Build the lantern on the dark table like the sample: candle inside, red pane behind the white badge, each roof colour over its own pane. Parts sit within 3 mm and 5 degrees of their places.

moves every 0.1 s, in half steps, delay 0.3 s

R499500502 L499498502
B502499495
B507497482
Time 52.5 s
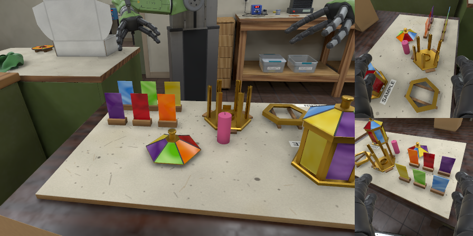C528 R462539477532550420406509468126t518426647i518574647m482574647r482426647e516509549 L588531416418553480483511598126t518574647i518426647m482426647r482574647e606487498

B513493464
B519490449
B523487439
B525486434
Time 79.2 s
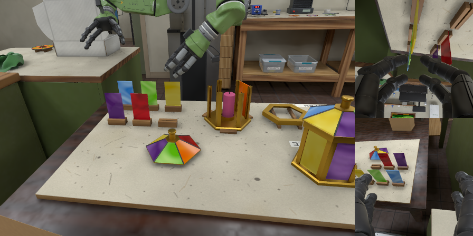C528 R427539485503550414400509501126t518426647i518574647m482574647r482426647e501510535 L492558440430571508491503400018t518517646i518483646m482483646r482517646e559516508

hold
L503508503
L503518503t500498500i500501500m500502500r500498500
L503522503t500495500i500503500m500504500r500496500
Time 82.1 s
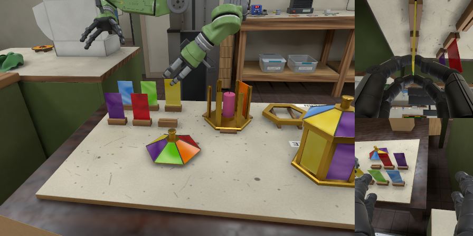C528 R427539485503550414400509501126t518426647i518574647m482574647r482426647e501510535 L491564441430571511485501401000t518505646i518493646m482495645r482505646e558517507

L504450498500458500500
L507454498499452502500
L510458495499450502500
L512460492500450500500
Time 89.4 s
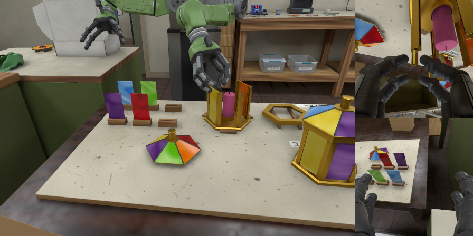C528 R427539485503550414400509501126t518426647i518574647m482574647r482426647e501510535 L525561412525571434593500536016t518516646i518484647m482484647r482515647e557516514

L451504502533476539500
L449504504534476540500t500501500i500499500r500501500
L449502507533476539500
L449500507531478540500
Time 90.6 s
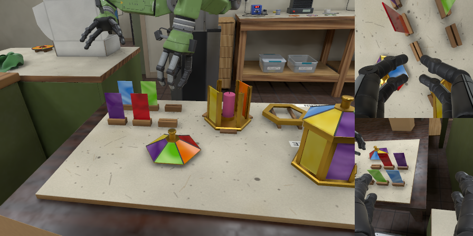C528 R427539485503550414400509501126t518426647i518574647m482574647r482426647e501510535 L492560416472596492553522582018t518517646i518483647m482483647r482517647e545505490

L448494503531476540500
L448496503531476540500
L446498501527478536500
L448500500524482531500
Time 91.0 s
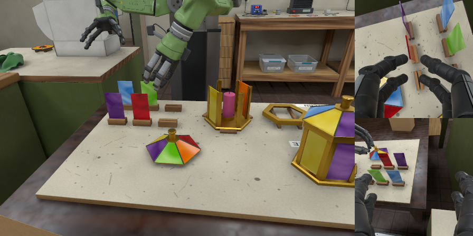C528 R427539485503550414400509501126t518426647i518574647m482574647r482426647e501510535 L479559417447584507532513594018t518517646i518483647m482483647r482517647e545503483

L461508503513490519500
L478514505503496508500
L492512503
hold
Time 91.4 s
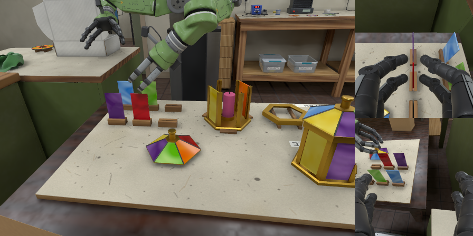C528 R427539485503550414400509501126t518426647i518574647m482574647r482426647e501510535 L467558416427567512517500599018t518517646i518483647m482483647r482517647e544502479

hold
hold
hold
L502508501
L502518501t500498500i500503500m500503500r500497500
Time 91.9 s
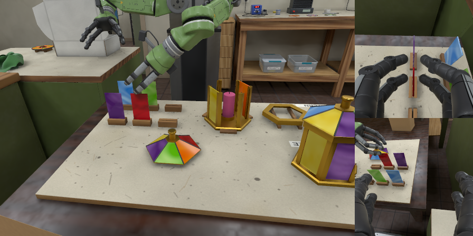C528 R427539485503550414400509501126t518426647i518574647m482574647r482426647e501510535 L465560417426566512516500599018t518517646i518483647m482483647r482517647e543502478

L502524501t500495500i500505500m500505500r500495500
L502524501m500505500
L502520501t500497499i500506498m500506498r500494498
L502514501t500490496i500515494m500515494r500485494
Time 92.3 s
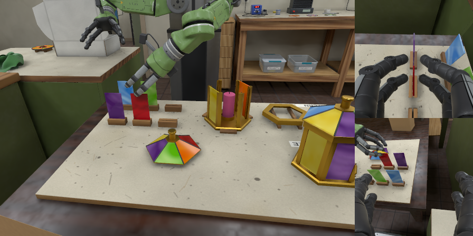C528 R427539485503550414400509501126t518426647i518574647m482574647r482426647e501510535 L465563417426566512516500599016t518516646i518484647m482484647r482516647e543502477

Lt500500501i500501500m500501500r500500501
Li500497502m500497502r500503502
Lt500502502i500497503m500495502r500504502
Lt500496500i500503501m500497501
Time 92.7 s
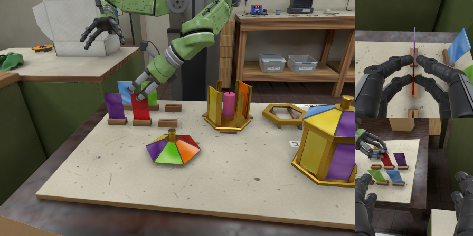C528 R427539485503550414400509501126t518426647i518574647m482574647r482426647e501510535 L466567417426566512516500599000t518508644i518494644m482492644r482508644e542502476

Lt500494500
Lt500495500i500505500
Lt500497499i500505498m500505498r500494498
Lt500489495i500517492m500517493r500482493
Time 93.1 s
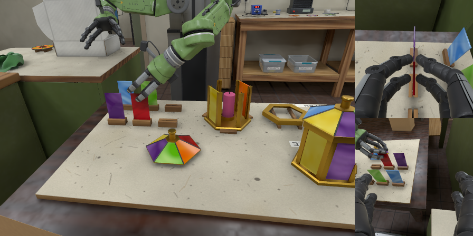C528 R427539485503550414400509501126t518426647i518574647m482574647r482426647e501510535 L466567417426566512516500599001t518509647i518492647m482488647r482511647e542502476

Lt500487493i500520489m500521491r500479491
Lt500494497i500509496m500507498r500493497
Lt500498498i500504498m500503499r500497499
L502496501m500503499
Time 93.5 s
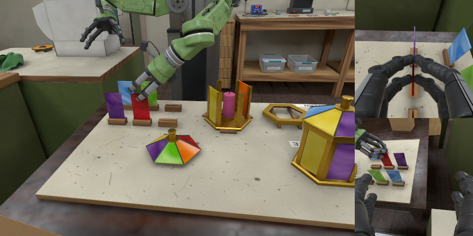C528 R427539485503550414400509501126t518426647i518574647m482574647r482426647e501510535 L466567417426566512516500599000t518506647i518495646m482492645r482506645e542502476

L502486501t500498499i500504498r500497499
L500470503
L502456504
L503442503
L510426503
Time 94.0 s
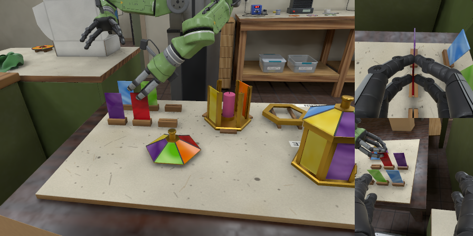C528 R427539485503550414400509501126t518426647i518574647m482574647r482426647e501510535 L466565416426566512516500599000t518507646i518494646m482492646r482507646e543502477

L522414505
L542414510
L561420515
L579436518
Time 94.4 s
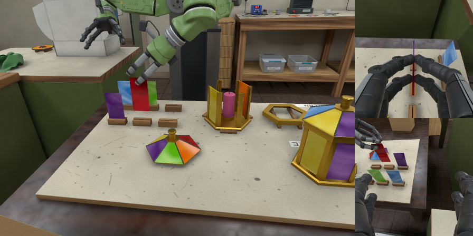C528 R427539485503550414400509501126t518426647i518574647m482574647r482426647e501510535 L467552417426566511515500599000t518507647i518494646m482492646r482507646e544502480

L591452520
L598468524i500503498
L603480525t500498498
L604490523
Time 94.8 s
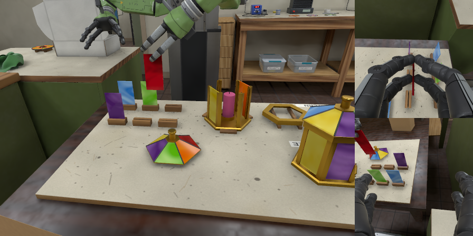C528 R427539485503550414400509501126t518426647i518574647m482574647r482426647e501510535 L481537420426566511515501599000t518507647i518494646m482492646r482507646e550501485

L602496522
L600500522t500498499
L595502521
L588502520
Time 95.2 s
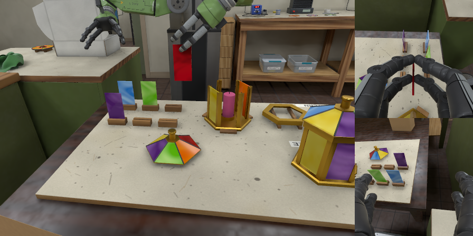C528 R427539485503550414400509501126t518426647i518574647m482574647r482426647e501510535 L503533424425566511515501599000t518507646i518494646m482492646r482507646e558501493

L578500520e518498513
L569500517
L561502515
L549502513
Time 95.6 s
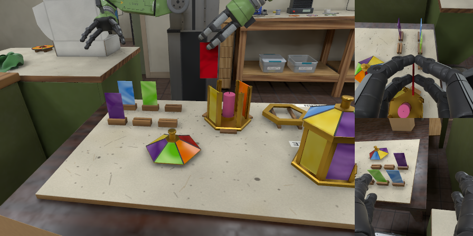C528 R427539485503550414400509501126t518426647i518574647m482574647r482426647e501510535 L522533428425566511515500599000t518507646i518494646m482492646r482507646e564500497

L541504511
L529506509
L519510506
L507510504
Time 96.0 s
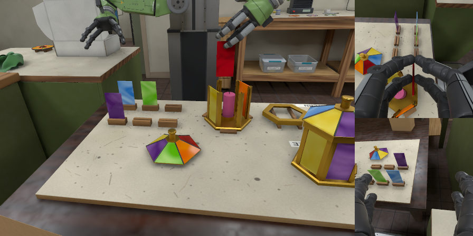C528 R427539485503550414400509501126t518426647i518574647m482574647r482426647e501510535 L534533431425566512515500599000t518507646i518494646m482492646r482507646e566499499

L503506503
L500502503
hold
hold
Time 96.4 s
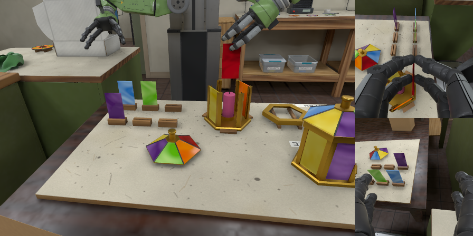C528 R427539485503550414400509501126t518426647i518574647m482574647r482426647e501510535 L538535432425566512516500599000t518507646i518494646m482492646r482507646e568499499

L499498502500498500500
Li500504499
hold
hold
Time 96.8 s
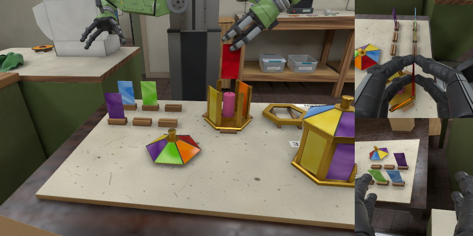C528 R427539485503550414400509501126t518426647i518574647m482574647r482426647e501510535 L538535432425566512516500599000t518507646i518494646m482492646r482507646e568499499

L499504504
L496510505
L496514505t500497499
L497514503
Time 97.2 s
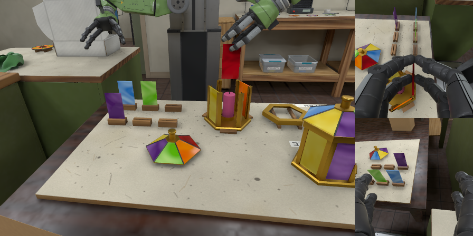C528 R427539485503550414400509501126t518426647i518574647m482574647r482426647e501510535 L538535432425566511515500599000t518508646i518495646m482492646r482507646e567499500

L500518503
L500524503500502500500
L500540503
L502556501
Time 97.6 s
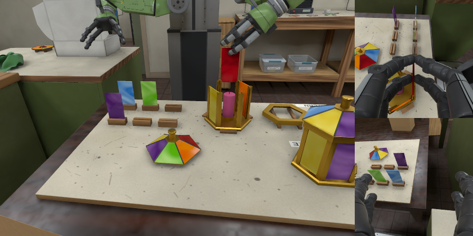C528 R427539485503550414400509501126t518426647i518574647m482574647r482426647e501510535 L537539432425566511515500599000t518508646i518495646m482492646r482507646e567501500

L502570501
L500574503498502499500
L500568503
L500556503
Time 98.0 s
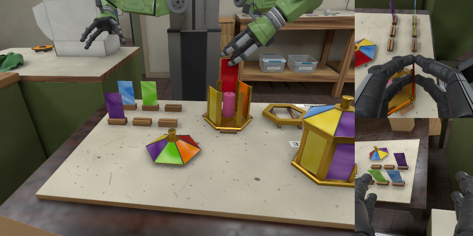C528 R427539485503550414400509501126t518426647i518574647m482574647r482426647e501510535 L537549432425565512516499599000t518507646i518495646m482492646r482507646e567504499

L500538503i500503498
L500522503t500498499
Lt500501499i500499499m500501499r500499499
L499500502t500506500i500493500m500496500r500505500
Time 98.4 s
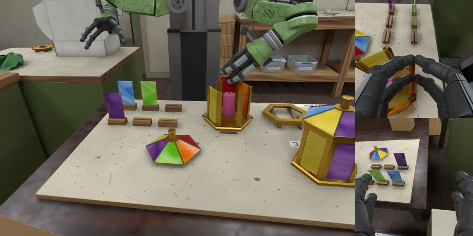C528 R427539485503550414400509501126t518426647i518574647m482574647r482426647e501510535 L538563432426565513517500599000t518507646i518495646m482492646r482507646e568508498

Lt500510501i500489501m500493501r500508501
Lt500508501i500490501m500493501r500508501
hold
hold
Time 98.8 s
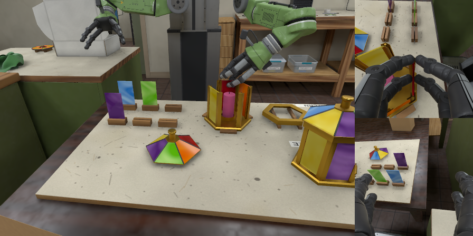C528 R427539485503550414400509501126t518426647i518574647m482574647r482426647e501510535 L538565432426566513517500599004t518511646i518491645m482490646r482509646e568509498

hold
Lt500499500
Li500501500
hold
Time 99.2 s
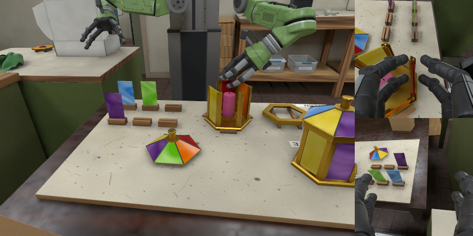C528 R427539485503550414400509501126t518426647i518574647m482574647r482426647e501510535 L537565432426566513517500599018t518517646i518483646m482484647r482516647e568509498

L500496503
L500484503
L497470503
L483466504e495498509
L467470508i500499500e490502512
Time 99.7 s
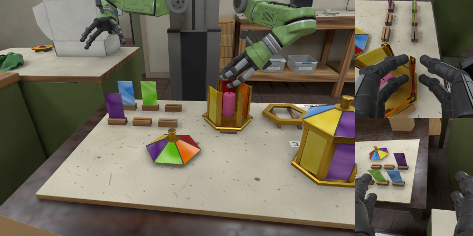C528 R427539485503550414400509501126t518426647i518574647m482574647r482426647e501510535 L538564432426566513517500599016t518516646i518484646m482484647r482516647e568509498

L441482513e484504518
L418492516500500500500t500501500m500499500e480508523
L402500519
L397498519500498500500r500501500
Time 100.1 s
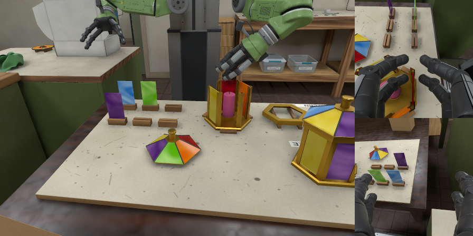C528 R427539485503550414400509501126t518426647i518574647m482574647r482426647e501510535 L533558433426566513517500599016t518516646i518484646m482484647r482516647e566509500

L394498520498498499500
L392500521
L392500521
L394498520500498500500
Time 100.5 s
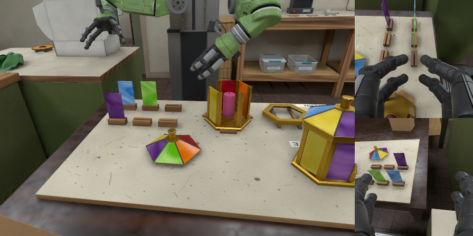C528 R427539485503550414400509501126t518426647i518574647m482574647r482426647e501511535 L512557436427567512516500599018t518517646i518483646m482483647r482517647e562510505

L394498520
L397500519500498500500
L409502517
L427504514
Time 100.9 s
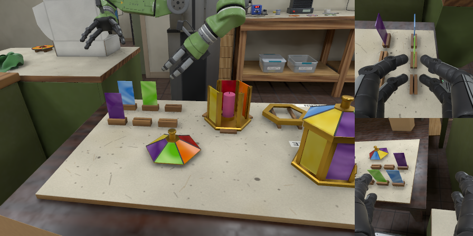C528 R427539485503550414400509501126t518426647i518574647m482574647r482426647e501510535 L489557440427568512516500599018t518517646i518483646m482483647r482517647e558511507

L454512508
L479518506
L495510503
hold
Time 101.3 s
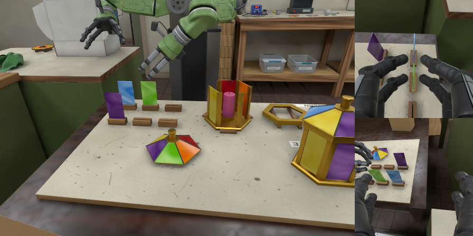C528 R427539485503550414400509501126t518426647i518574647m482574647r482426647e501510535 L471558444427568512515499599018t518517646i518483646m482483647r482517647e554511504

L502500501498500499500
hold
hold
Re500486500 L502508501e500490500
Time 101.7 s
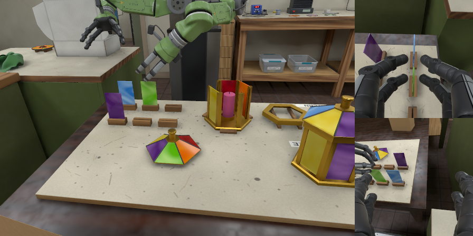C528 R427539485503550414400509501126t518426647i518574647m482574647r482426647e501510535 L469561444427568511515500599018t518517646i518483646m482483647r482517647e553511504

L504518501t500498500i500502500m500503500r500496500
L504524501t500496500i500505500m500505500r500495500
L502524501t500496500
L500518500t500497499i500505498m500505498r500494498
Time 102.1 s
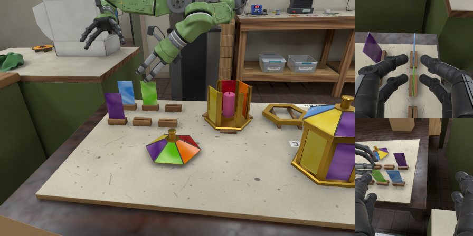C528 R427539485503550414400509501126t518426647i518574647m482574647r482426647e501510535 L469562444428568511515500599018t518517646i518483646m482483647r482517647e552511504

L502512501t500490496i500514494m500515494r500485493
L502506501t500498500i500503499m500503499r500496499
L500500503t500495498i500508497m500508497r500492497
Lt500504502i500494503m500496502r500505502
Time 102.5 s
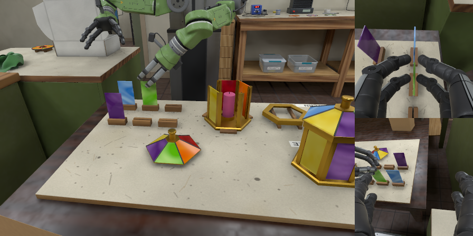C528 R427539485503550414400509501126t518426647i518574647m482574647r482426647e501509535 L470567444428568511515500599008t518512646i518489645m482489646r482511646e552511503

Lt500501502i500497503m500496502r500504502
Lt500499502i500499503
Lt500497501i500502501
Lt500495500i500505500
